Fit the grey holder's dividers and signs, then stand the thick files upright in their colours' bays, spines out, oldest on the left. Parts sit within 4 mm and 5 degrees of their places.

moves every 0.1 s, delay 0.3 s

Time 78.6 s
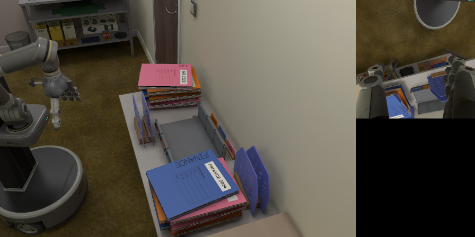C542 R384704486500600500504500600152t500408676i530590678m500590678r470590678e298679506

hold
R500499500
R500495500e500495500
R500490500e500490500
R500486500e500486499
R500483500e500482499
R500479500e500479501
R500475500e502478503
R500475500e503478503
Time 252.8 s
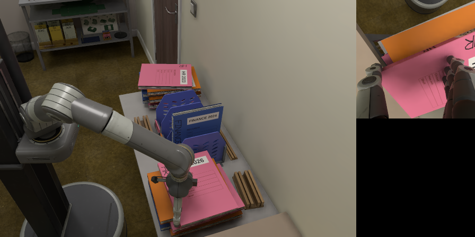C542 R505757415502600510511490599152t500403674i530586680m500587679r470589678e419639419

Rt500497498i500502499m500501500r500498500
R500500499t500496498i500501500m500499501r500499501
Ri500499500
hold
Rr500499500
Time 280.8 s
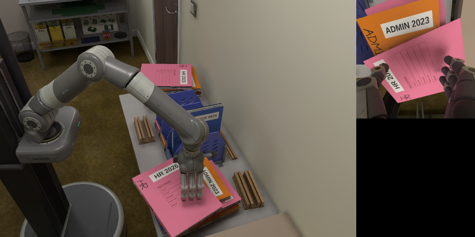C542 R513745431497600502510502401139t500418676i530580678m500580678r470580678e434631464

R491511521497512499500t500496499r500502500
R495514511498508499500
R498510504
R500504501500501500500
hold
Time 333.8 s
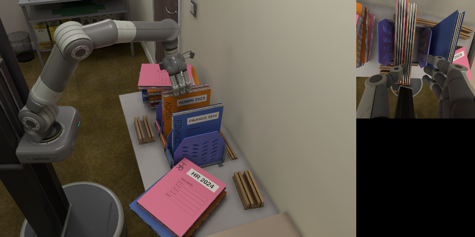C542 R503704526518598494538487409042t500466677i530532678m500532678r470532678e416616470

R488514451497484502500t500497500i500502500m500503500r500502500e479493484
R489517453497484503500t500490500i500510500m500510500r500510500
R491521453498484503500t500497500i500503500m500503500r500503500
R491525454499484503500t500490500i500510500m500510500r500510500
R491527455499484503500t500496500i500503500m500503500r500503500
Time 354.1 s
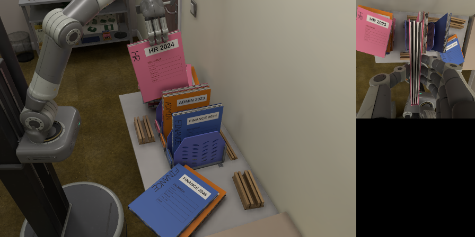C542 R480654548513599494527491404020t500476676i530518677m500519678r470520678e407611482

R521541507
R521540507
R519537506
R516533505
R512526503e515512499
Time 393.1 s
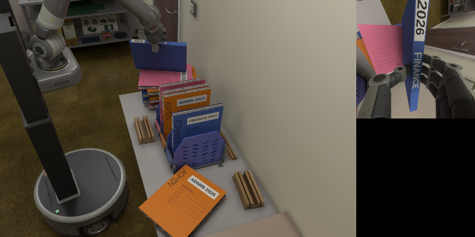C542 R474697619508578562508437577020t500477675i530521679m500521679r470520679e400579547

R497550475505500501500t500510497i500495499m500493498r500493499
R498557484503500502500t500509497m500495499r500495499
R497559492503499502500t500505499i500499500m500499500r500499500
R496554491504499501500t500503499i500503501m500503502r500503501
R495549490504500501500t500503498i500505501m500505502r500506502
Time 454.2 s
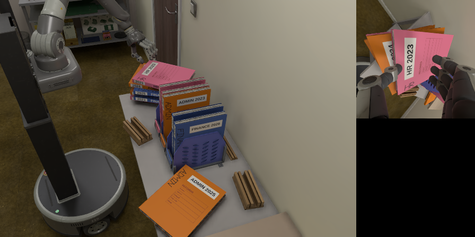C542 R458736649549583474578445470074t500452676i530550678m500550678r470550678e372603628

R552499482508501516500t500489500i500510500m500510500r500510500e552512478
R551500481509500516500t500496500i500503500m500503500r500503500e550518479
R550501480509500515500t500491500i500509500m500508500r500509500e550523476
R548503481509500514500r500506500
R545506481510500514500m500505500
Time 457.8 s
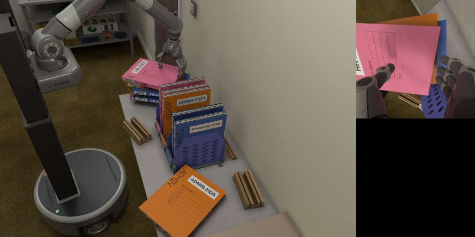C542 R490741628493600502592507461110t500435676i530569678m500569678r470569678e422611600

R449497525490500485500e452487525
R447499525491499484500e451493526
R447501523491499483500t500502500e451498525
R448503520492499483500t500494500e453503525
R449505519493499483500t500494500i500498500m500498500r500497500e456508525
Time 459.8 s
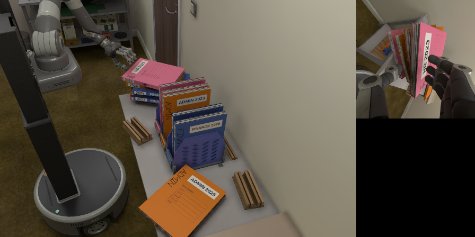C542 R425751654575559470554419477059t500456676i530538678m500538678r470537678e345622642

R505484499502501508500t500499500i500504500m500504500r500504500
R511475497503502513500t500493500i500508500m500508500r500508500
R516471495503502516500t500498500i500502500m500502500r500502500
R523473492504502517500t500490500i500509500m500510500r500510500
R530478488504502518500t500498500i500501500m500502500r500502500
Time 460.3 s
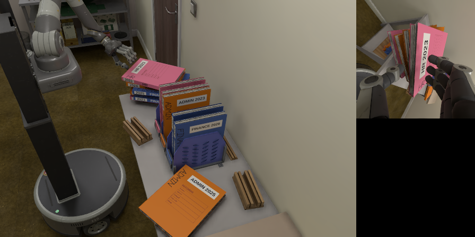C542 R426748654571563470558423476057t500459676i530539678m500539678r470539678e349616639

R539484484505502518500t500491500i500509500m500509500r500509500e548475467
R545490480506502517500t500498500i500502500m500501500r500501500e543484472
R547495477506501517500t500490500i500509500m500509500r500509500e541492475
R549498476506501516500t500498500i500501500m500501500r500501500e542497476
R549499475507501515500t500491500i500509500m500509500r500509500e544501476
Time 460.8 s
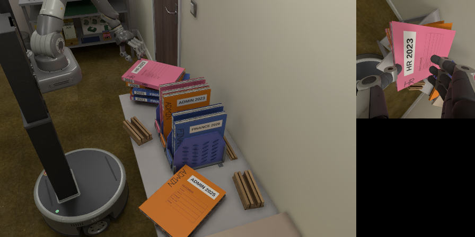C542 R440735649546585474579447469071t500452676i530546678m500547678r470546678e373596622

R548500473508500515500t500496500i500502500m500501500r500502500e544504475
R546501472509500515500t500491500i500509500m500509500r500509500e544509475
R546503472510500515500t500489500i500511500m500511500r500511500e544514477
R544506473510499514500e544519477
R541509474510499513500e547524473
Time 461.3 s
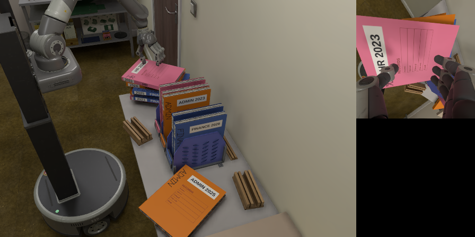C542 R466734636518597484590477463088t500443676i530555678m500555678r470555678e397595608

R530512479509500511500e541524474
R517516488507500508500
R507514496504500504500
R502506499
R500501499500500500500
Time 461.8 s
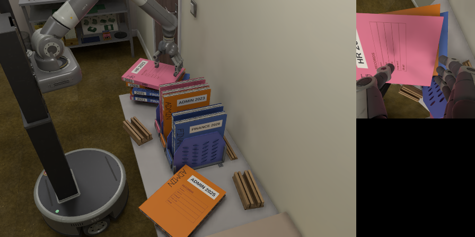C542 R488738622492600502592508461109t500433676i530565678m500565678r470565678e421606595

hold
hold
hold
R499500499
R496502493
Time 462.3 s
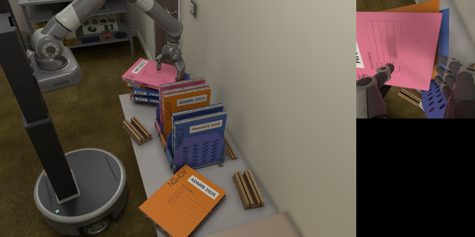C542 R490742621488599505591513462109t500433676i530566678m500565678r470565678e426610593

R494504486
R493507485
R494511488
R497514493
R498514499
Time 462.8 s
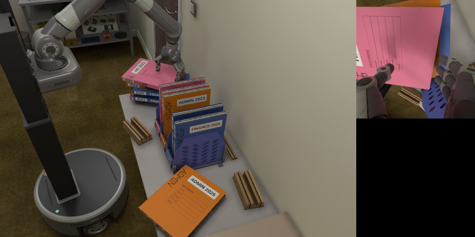C542 R489743618488599505592513462109t500433676i530566678m500565678r470565678e426609591

R492508505
R486502510
R484499511
R484499512i500496500m500496500r500496500
R494499507i500493500m500493500r500493500
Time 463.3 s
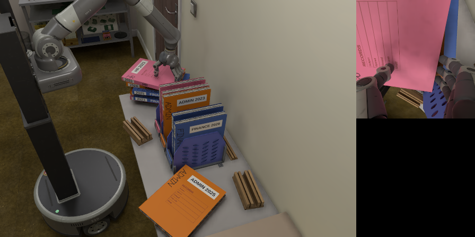C542 R486749615488599505591513462110t500433676i530566678m500566678r470566678e427610591

R504496502t500503500i500497501m500497501r500497501
R506484500500499500500t500509500i500497501m500496501r500496501
R501473502498500497500t500515500i500495501m500495501r500495501
R484473513493500492500t500520500i500492501m500492501r500491501e469475514
R468479526489500488500t500494500i500498500m500498500r500498500e459473522
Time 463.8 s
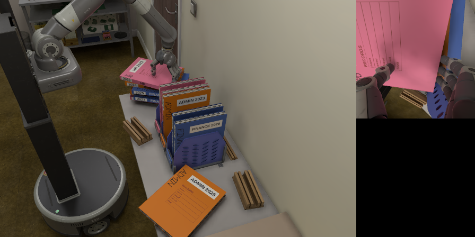C542 R483749618488599505591513461111t500434676i530568678m500568678r470568678e425609592

R459487533488500486500t500496500i500492499m500492499r500492499e455476525
R456492534489500485500t500499499i500490499m500490499r500490499e455483527
R454496534490500485500t500506500i500489500m500489500r500489500e455489529
R453498534490500485500t500507500i500488500m500488500r500488500e456494529
R452499532491499484500t500506500i500488500m500488500r500489500e457499529
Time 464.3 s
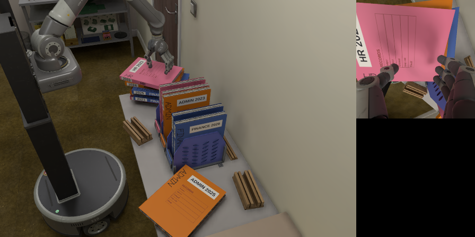C542 R472737627505600492592493461096t500442676i530561679m500561678r470561678e408597600

R452501530492499483500t500508500i500488500m500488500e459503529
R452504528493499483500t500511500i500495500m500495500r500495500e462508529
R454508527494499482500t500512500i500495500m500495500r500495500e464514530
R457512524494499481500t500505500i500495500m500495500r500495500e460522534
R460517521495498481500t500505500i500495500r500495500
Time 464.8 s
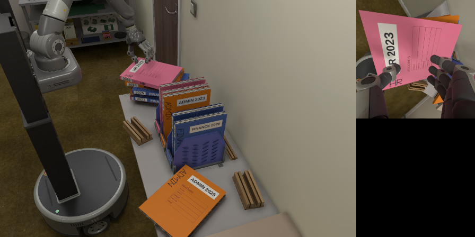C542 R447735644534591476584459465069t500450676i530543678m500543678r470544678e384594615

R466523517496497482500t500502500i500499500m500499500r500499500
R475526512496498483500t500507499i500498500m500498500r500498500
R488524505497498486500t500502500m500499500r500498500
R499519500498498491500t500504499i500497499m500497499
R502511498500499496500t500499500i500499500m500499500
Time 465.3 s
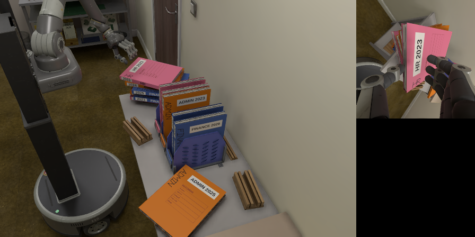C542 R424743657564571470566429473053t500460676i530537678m500537678r470538678e361607634

R502504499500500498500r500499500
Ri500501500
hold
hold
hold
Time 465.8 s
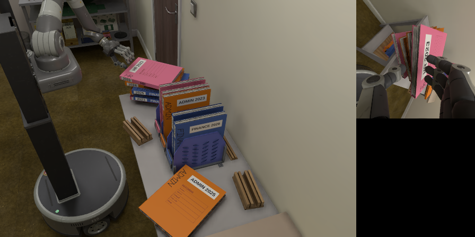C542 R422751658575559469554419477049t500463676i530535678m500535678r470536678e351621642

R507504496
R513509493
R516509492
R515506492
R513503493
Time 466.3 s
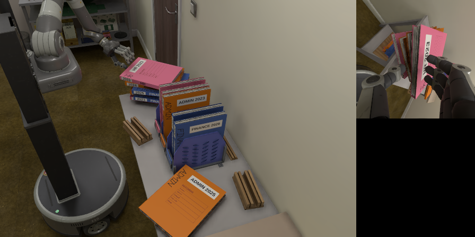C542 R423752657575559469554419477049t500463676i530536678m500535678r470536678e351622642

R512500495
R507499497
hold
hold
Rt500504500i500496500m500496500r500496500
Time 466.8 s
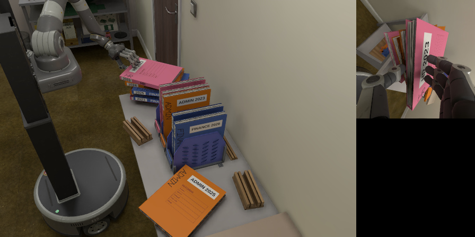C542 R431755654575559469554419477049t500463676i530536678m500535678r470536678e355624643

Rt500512500i500488500m500488500r500488500
Rm500488500r500488500
Rt500498500i500488500m500488500r500488500
Rt500503499i500501500m500500499r500501500
Rt500510497i500500499m500499499r500500499
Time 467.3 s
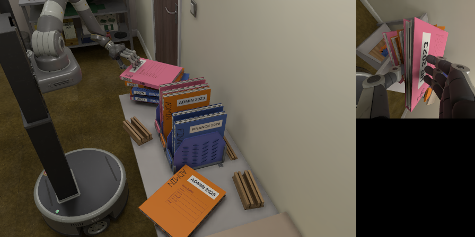C542 R432754653575559469554419477042t500466676i530531678m500531678r470531678e355624643

Rt500518495i500499498m500498498r500498498
Ri500495498m500495498r500496498
Rt500516495i500493498m500493498r500494498
hold
Rt500515496
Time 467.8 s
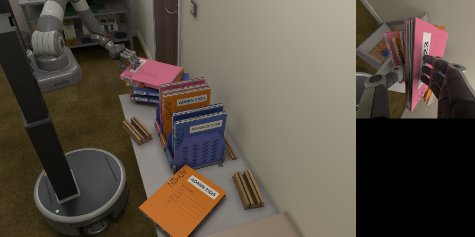C542 R431755654575559469554419477034t500468676i530526678m500526678r470526678e355624643

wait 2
R502485499501500503500
R503468499502500505500
R504454497503500507500
R505445496504500508500
R507443496504500508500t500514496i500494499m500493498r500494499
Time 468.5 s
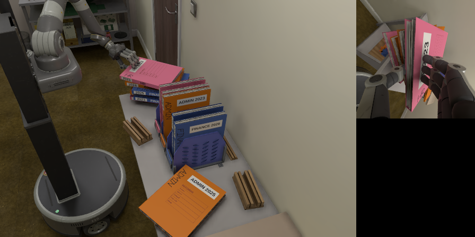C542 R432753654574559469555419477033t500469676i530525677m500525678r470525677e355622642

R508444496503500508500i500494499m500493498r500494499
R510444496503500509500i500494499m500493498r500493499
R512444495503500509500t500512496i500494498m500493498
R515444494504501509500t500513496i500494498
R518445493504501509500m500494499
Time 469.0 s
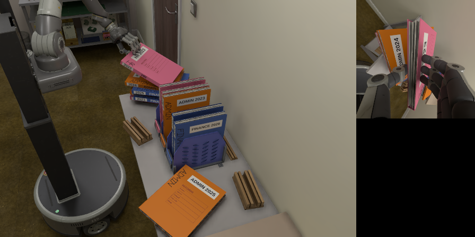C542 R436725651566571473565429472025t500474675i530522677m500522677r470523677e362594622

R521447492504500509500t500513496i500495499r500494498
R524449490504500509500m500493498
R527455489505500511500i500494499r500493498
R527460487506501513500t500512496m500493498
R522460483506504513500r500492498
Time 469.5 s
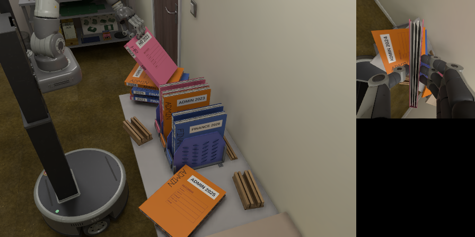C542 R445696647552583479576444468021t500476675i530520677m500520678r470521678e368578596

R514459477507507511500m500492498r500491497
R509463466507510508500m500492497
R509466455506513506500i500493497
R510470450505513505500m500491496
R510474450504513504500
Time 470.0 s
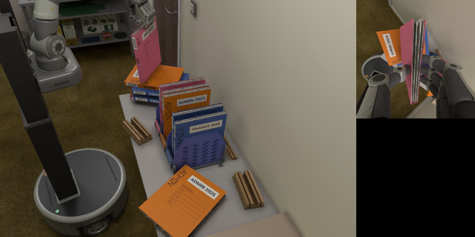C542 R457675639530595488585468458021t500476675i530520678m500521679r470522679e372573581

R507475451503513503500t500514496
R506474451502513502500
R506474450502513501500t500516494m500494498r500494498
R506474450502513500500
R506474450502513500500
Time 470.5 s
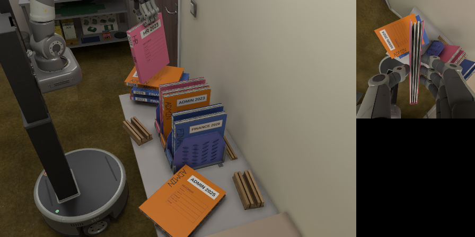C542 R462661613518598492574482436021t500475676i530518677m500519677r470519677e368569567

R505474450502513500500
R504474451502513499500
R503474451501513499500
R502474452501513499500
R503476455501512499500
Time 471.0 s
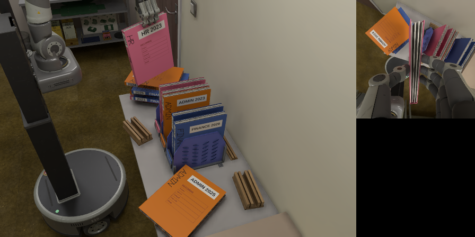C542 R466648585514599494556487418021t500475676i530519677m500519678r470520678e363568557

R502479459501510499500
R501483466501509499500
R500487476500507499500
R500490484500504500500
R500493492500502500500
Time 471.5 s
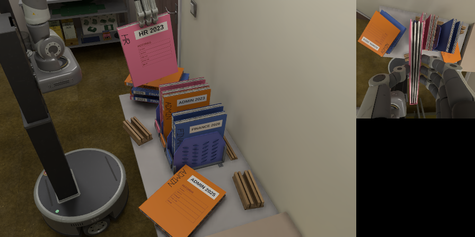C542 R468636559514599493535489407020t500475676i530519678m500519678r470519677e359568552

hold
R499496500
hold
hold
R504507503t500518493i500492497m500492497r500492498
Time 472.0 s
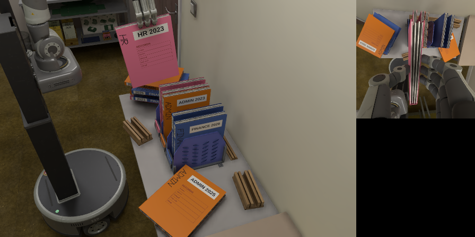C542 R468633551514599493528489405020t500475676i530519678m500519678r470519677e359568552

R510518506499500500500t500521492i500491497m500490497r500491498
R517528506t500521491i500490496r500491497
R521534504t500522491m500489496r500490496
R520536502
R518534501
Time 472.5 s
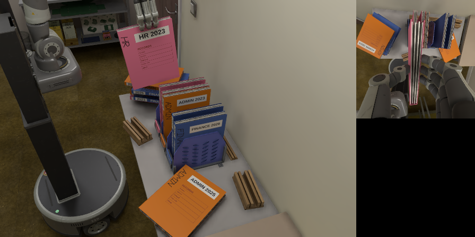C542 R470638552514599492528488405020t500476676i530519678m500519678r470519678e362568554

R516528502
R514525504
R515529506
R517537508
R521555510
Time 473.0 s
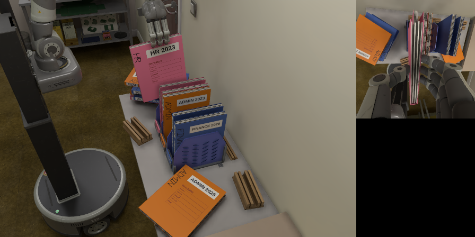C542 R481659554513599491528488405020t500476676i530519678m500519678r470519677e375570562

R522571512
R505500502500500500500t500513497r500484497
hold
Rt500516495i500486496m500485496
hold
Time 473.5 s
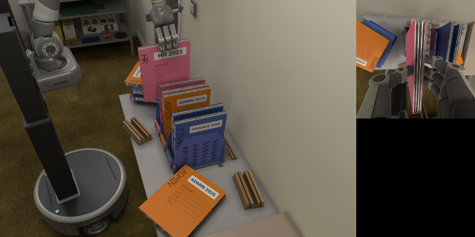C542 R490663555517598490528486405018t500483671i530525678m500525678r470525677e383572566

hold
R499504499
R499502500
R499496500
R500490501500500499500
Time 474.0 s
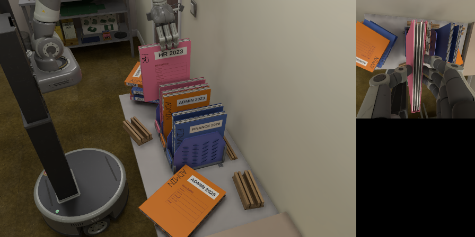C542 R490662556516598491528486405019t500481673i530523679m500523679r470523678e383572566

R500486500
R499484499t500519492i500489496m500488496r500489496
R499487499
hold
R499496501
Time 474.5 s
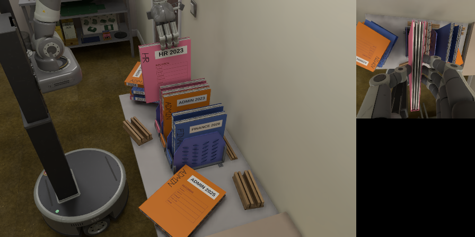C542 R491660556516598491528487405019t500479675i530521679m500521679r470522679e382572566

hold
hold
hold
Rt500521491i500490497
hold
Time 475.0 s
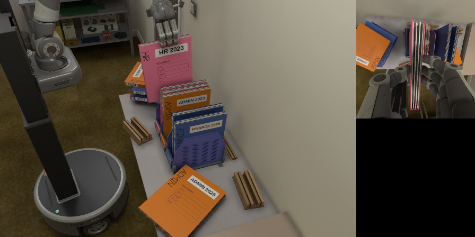C542 R490658556517598491528487405019t500479675i530521678m500521679r470522679e381572565

R498496499
hold
hold
hold
R489496498501500498500
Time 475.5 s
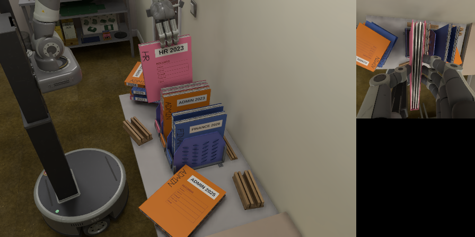C542 R490658556517598491528486405019t500479675i530522679m500521679r470522679e381572565

R478496495503500497500
R472495493504499496500
R475496494504499496500
R488502497
R501508501
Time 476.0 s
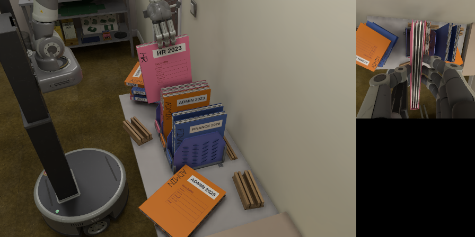C542 R486658555519598493528488405019t500479675i530522679m500522679r470522679e376570562

R507512503500500500500
R507513503
R510519503
R514527505
R519533506
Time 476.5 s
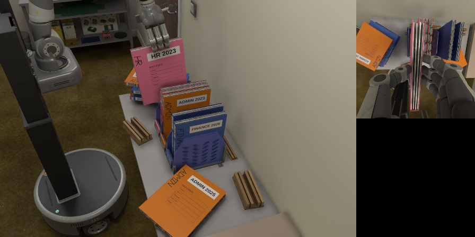C542 R482663554522597497528491404019t500479675i530522679m500522679r470522678e370569559

R519535506
R518534506t500522490m500489496r500490497
R517533506
R513529508
R509524509
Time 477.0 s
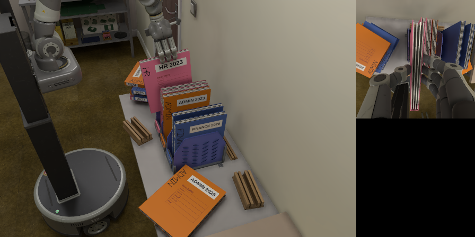C542 R490680556522598497528491404019t500479675i530522679m500522679r470522679e385573566

R507518508
R506515505
R501517501501500498500
R495519499501500497500
R492517498502500497500
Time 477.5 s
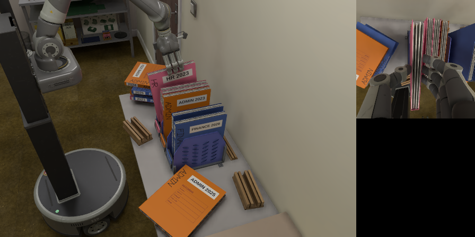C542 R498698560522597497528491404019t500479675i530522679m500522679r470522679e398579572

R492514498
R494507498501500499500
R497501499
hold
hold
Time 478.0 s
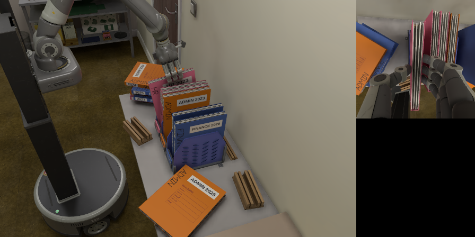C542 R497709560525597499528492404019t500479675i530522679m500522679r470522679e402581572

hold
R498495500
R498494501
R498492502
R498491502500500499500
R498492501
